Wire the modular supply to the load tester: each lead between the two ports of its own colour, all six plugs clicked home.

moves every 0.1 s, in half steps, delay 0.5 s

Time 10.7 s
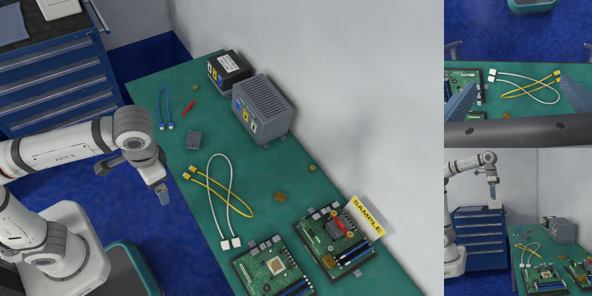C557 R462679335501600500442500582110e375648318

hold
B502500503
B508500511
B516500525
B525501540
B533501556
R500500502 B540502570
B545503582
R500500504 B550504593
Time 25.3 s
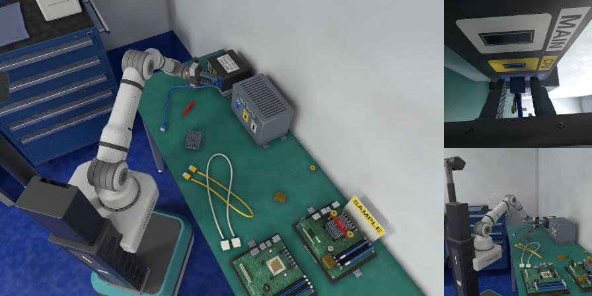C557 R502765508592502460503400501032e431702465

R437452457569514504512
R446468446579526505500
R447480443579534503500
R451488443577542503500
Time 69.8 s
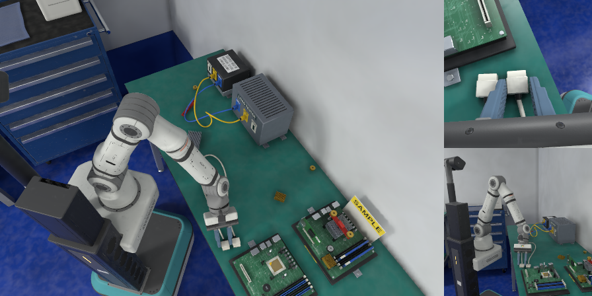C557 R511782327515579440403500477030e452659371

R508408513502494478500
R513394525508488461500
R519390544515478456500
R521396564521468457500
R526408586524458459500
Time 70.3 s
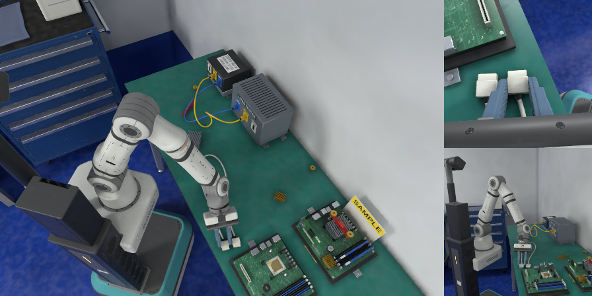C557 R510780327515579440403500477027e450658371

R525422600526450463500
R525438614526446467500
R525450620527444471500
R522464626529442475500
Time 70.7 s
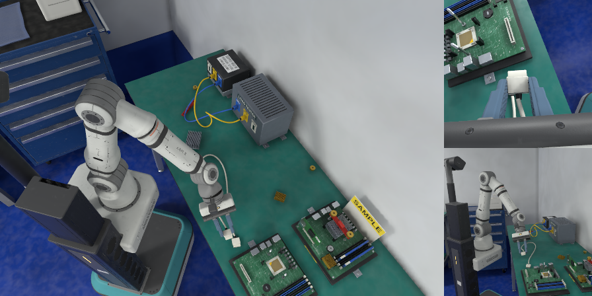C557 R513760332537576447408524469027e427650376

R518476629530440479500
R516486629532440482500
R516494627533440486500
R514502625535442488500
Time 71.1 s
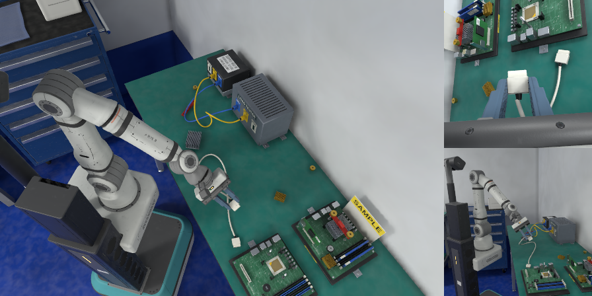C557 R517744349567569473428550451027e404648380

R512510621539442492500
R511516619542444493500
R511524616542444495500
R511534614542446499500
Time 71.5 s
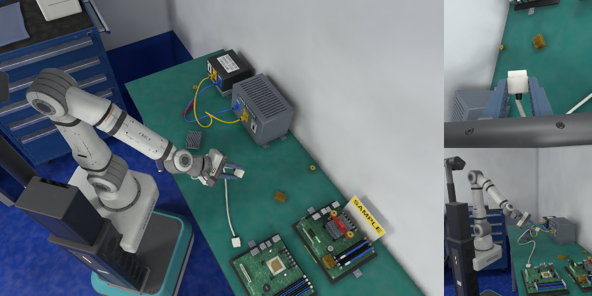C557 R521736378580556523466573440027e402648380

R512544611544448501500
R516558603545452503500
R518570591543456505500
R522580570533466506500
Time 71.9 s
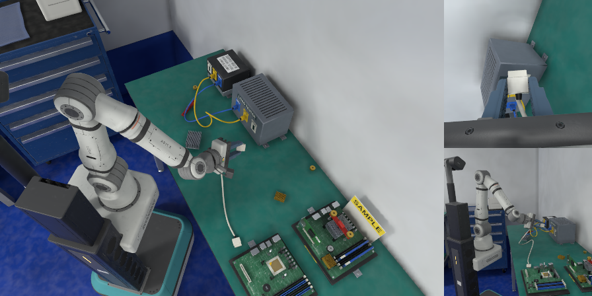C557 R524737404565539565494588454027e422649377

R524584552523478507500
R524572532511488507500
R520554520
R511530509500498502500
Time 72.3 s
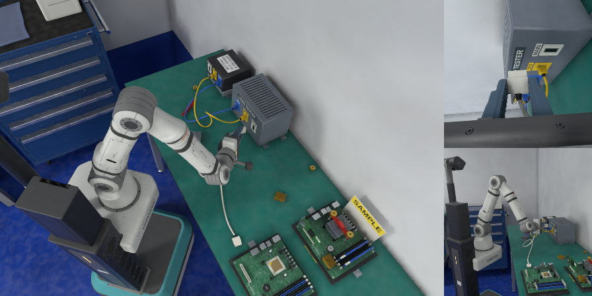C557 R526745427535514593506598483027e455660376

hold
R500502500
hold
R502500500
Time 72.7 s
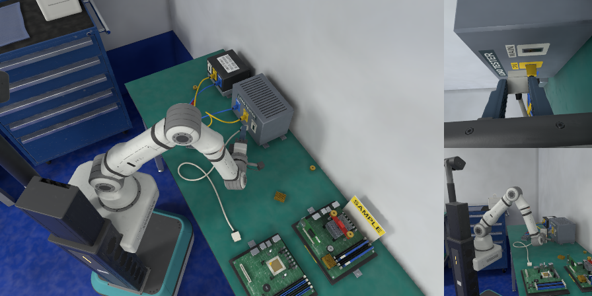C557 R531761439517498599503600501027e480679380

R508502503
R515502506498500498500
R517502508
R515500506
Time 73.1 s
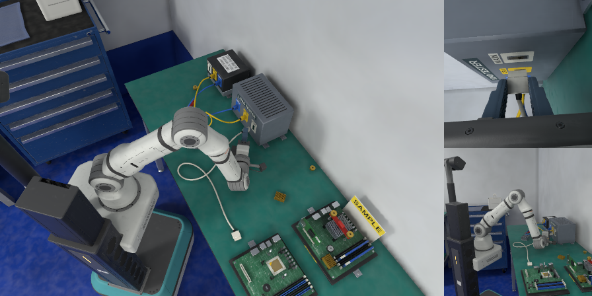C557 R532765440516498599502600502027e483683381

R511500505
R506500503
R504500504
R506500503
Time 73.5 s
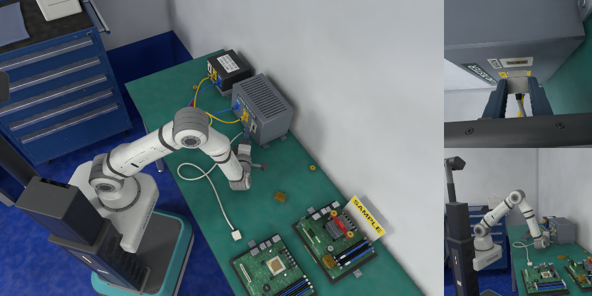C557 R534765440516499599503600501027e484683381

R506500503
R506498503500502500500
R509498505
R509500507
